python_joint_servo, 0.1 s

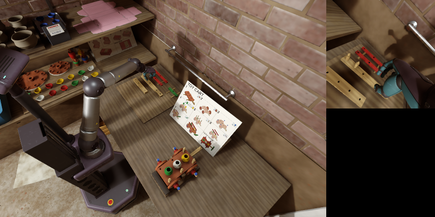R joints -22 30 3 76 -17 39 25, 641 242 935, 0 0 -100, 99 16 0, 26, tips 15 26 124, 24 68 125, 7 67 125, -10 40 66, -22 39 60. Torso joints 524. Base. Camera 169 -610 1865, 34 48 -81, 81 -58 -1
arm.servo_j([-0.384, 0.532, 0.052, 1.322, -0.302, 0.678, 0.440])
arm.gripper.move(0.026)
arm.move_thumb(0.015, 0.026, 0.124)
arm.move_index(0.024, 0.068, 0.125)
arm.move_middle(0.007, 0.067, 0.125)
arm.move_ring(-0.010, 0.040, 0.066)
arm.move_little(-0.022, 0.039, 0.060)
torso.move(0.524)
base.move(0.000, 0.000, 0.000)

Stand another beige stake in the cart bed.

arm.servo_j([-0.481, 0.660, 0.039, 1.147, -0.329, 0.736, 0.509])
